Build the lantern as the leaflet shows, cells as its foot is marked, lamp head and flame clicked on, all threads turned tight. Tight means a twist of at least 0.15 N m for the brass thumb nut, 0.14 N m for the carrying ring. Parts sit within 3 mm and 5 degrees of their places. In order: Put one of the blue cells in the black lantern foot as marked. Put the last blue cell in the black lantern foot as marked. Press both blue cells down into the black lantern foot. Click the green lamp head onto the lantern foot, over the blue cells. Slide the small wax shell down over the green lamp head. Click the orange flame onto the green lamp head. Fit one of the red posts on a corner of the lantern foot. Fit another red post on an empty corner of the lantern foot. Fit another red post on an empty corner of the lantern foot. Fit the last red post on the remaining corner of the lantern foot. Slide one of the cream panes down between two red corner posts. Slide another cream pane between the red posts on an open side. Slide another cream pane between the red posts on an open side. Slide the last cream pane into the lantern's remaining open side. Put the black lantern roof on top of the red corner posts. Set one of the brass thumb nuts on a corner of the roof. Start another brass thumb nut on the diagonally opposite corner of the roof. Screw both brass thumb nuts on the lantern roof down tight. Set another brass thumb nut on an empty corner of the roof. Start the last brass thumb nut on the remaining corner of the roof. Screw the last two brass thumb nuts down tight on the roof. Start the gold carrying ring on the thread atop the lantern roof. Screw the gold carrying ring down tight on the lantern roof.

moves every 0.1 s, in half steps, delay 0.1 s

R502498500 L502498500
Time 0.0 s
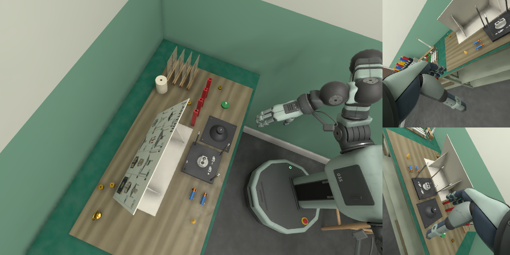C568 R584651318500600500400500492081t513490603i518589604m503590605r489590602e656616360 L588651215500600500600500509081t513510603i518411604m503410605r489410602e668613182

R502496500 L502496500
R502488500e498488500 L502488500e498490500
R502476498e498476500 L502476498e498476500
R502464498e498464500 L504464499e498464500
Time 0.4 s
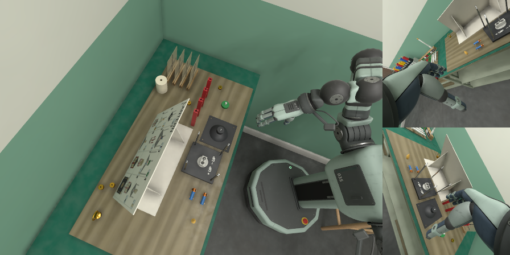C568 R584648318500600500400500492081t513490603i518589604m503590605r489590602e656613360 L588648215500600500600500509081t513510603i518411604m503410605r489410602e668610182

R502456498e498458498 L504454499e500458502
R502446500e499454494 L502446500e499454506
R502446500e499454494 L502446500e499454506
R502452500e498456498 L502454500e497456503
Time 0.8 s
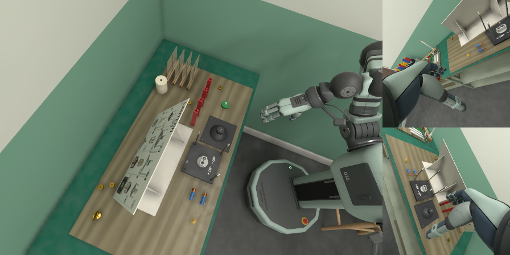C568 R584638318500600500400500492081t513490603i518589604m503590605r489590602e657604360 L588638215500600500600500509081t513510603i518411604m503410605r489410602e668601183

R502456500e498458500 L502458500e498458500
R504456499e498458500 L502458498e498458500
R504456499e498458500 L502454498e498458502
R502458500e498458500 L502456498e498458500
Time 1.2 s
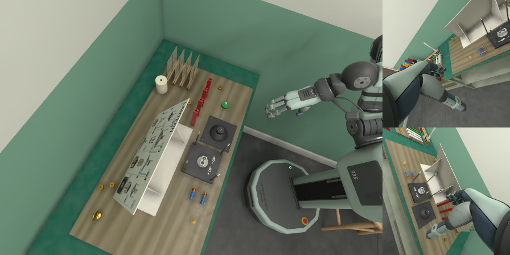C568 R584629317500600500400500492081t513490603i518589604m503590605r489590602e657595360 L588629215500600500600500509081t513510603i518411604m503410605r489410602e668592183

R502458500e498458500 L502458500e498458500
R502456500e498456500 L502456500e498458502
R502454498e498458500 L502456500e498458502
R502456500e498458500 L502456500e498458502
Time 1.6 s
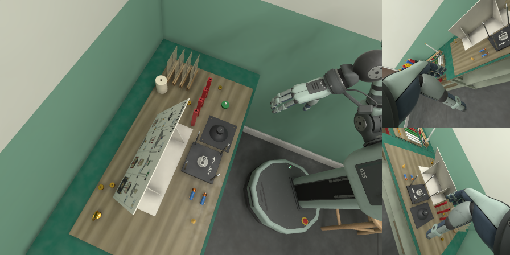C568 R584620318500600499400500492081t513490603i518589604m503590605r489590602e657586360 L588620215500600500600500509081t513510603i518411604m503410605r489410602e668583183

R502458500e498458500 L502458498e498458500
R502458500e498458500 L502458498e498458500
R502458498e498458500 L504458501e498458500
R504456499e498458500 L504456501e498458502
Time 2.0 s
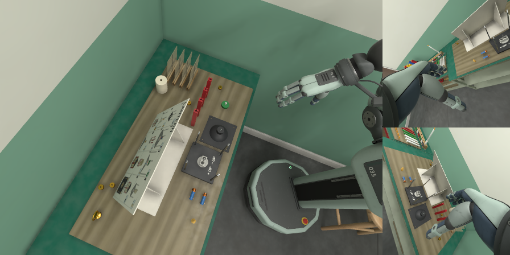C568 R584611318500600500400500492081t513490603i518589604m503590605r489590602e657577360 L588611215500600500600500509081t513510603i518411604m503410605r489410602e668574183

R504458501e498458500 L502458500e498458500
R502462500e498460502 L502462498e497460497
R502472500e495464505 L502472498e495464493
R502484498e495478503 L502484500e495478495
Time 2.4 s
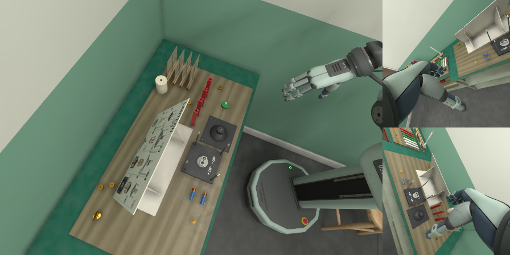C568 R584603318500600500400500492081t513490603i518589604m503590605r489590602e656569360 L588604215500600500600500509081t513510603i518411604m503410605r489410602e668566182

L502494500
hold
hold
hold
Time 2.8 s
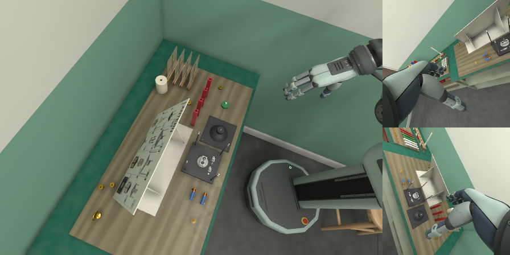C568 R584603318500600500400500492081t513490603i518589604m503590605r489590602e656568361 L588603215500600500600500509081t513510603i518411604m503410605r489410602e667565182

hold
B505503494
B514508482
B526514467
B536520454
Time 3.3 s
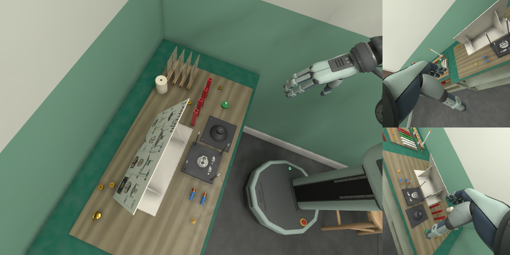C568 R583602321499600499400499497081t513490603i518589604m503590605r489590602e655568359 L582602218500600500600500504081t513510603i518411604m503410605r489410602e658565180

B545524444
B551527437
B555528433
B556528431
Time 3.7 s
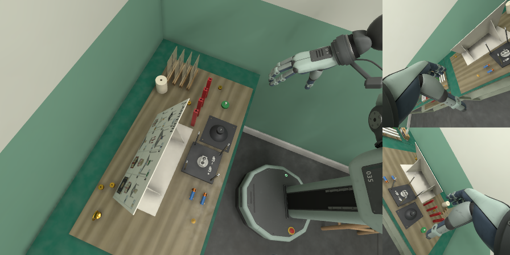C568 R572603328500600500401500514081t513490603i518589604m503590605r489590602e652568354 L553603227500600500599500487081t513510603i518411604m503410605r489410602e623565178

B553527433
B549525438
B542522447
B533518458
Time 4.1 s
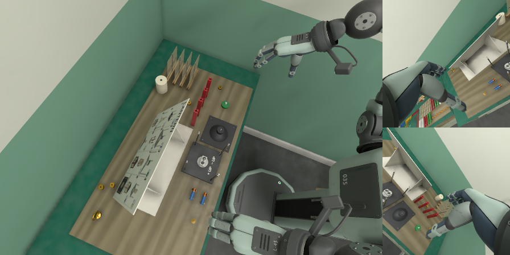C568 R564603340500600500405500532081t513490603i518589604m503590605r489590602e648568351 L527603244500600500595500469081t513510603i518411604m503410605r489410602e588565182

B522513471
B511506486
hold
hold
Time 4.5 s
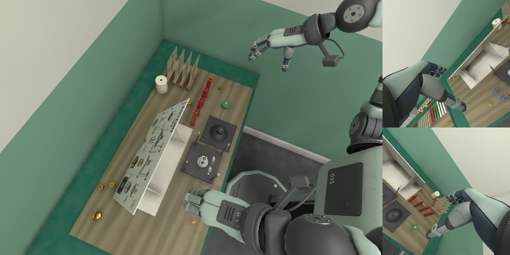C568 R562603343500600500407500537081t513490603i518589604m503590605r489590602e647568350 L520603249500600500593500464081t513510603i518411604m503410605r489410602e577565184

hold
hold
hold
R496500499
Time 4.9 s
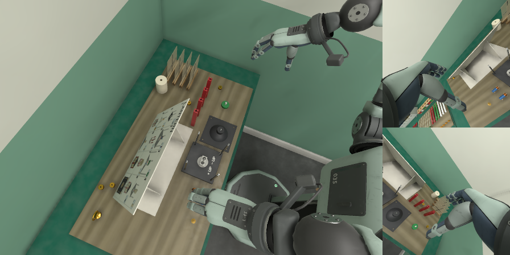C568 R563603344500600500407500537081t513490603i518589604m503590605r489590602e647568350 L521603250500600500593500464081t513510603i518411604m503410605r489410602e577565185

hold
hold
hold
hold
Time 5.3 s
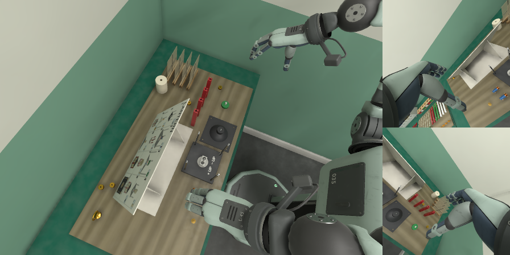C568 R563602344500600500407500537081t513490603i518589604m503590605r489590602e647568350 L521603250500600500593500464081t513510603i518411604m503410605r489410602e577565185

L492506506503494495500
L485512513505486489500
L477518521508476483500
L471522528511470480500e482498555
